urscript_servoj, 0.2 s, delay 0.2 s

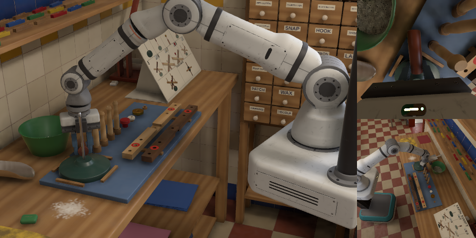R joints -27 60 69 0 51 -118, 663 312 852, 1 0 -100, -57 -82 0, 29. Torso joints 543. Base. Camera -372 1139 1539, 57 -71 -41, -78 -62 -1
servoj([-0.4789, 1.0515, 1.1995, -0.0038, 0.8852, -2.0562])
rq_move(187)
set_torso([0.543])
set_base([0.000, 0.000, 0.0000])

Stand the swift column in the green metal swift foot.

servoj([-0.4783, 1.0337, 1.2098, -0.0058, 0.8896, -2.0559])
rq_move(255)
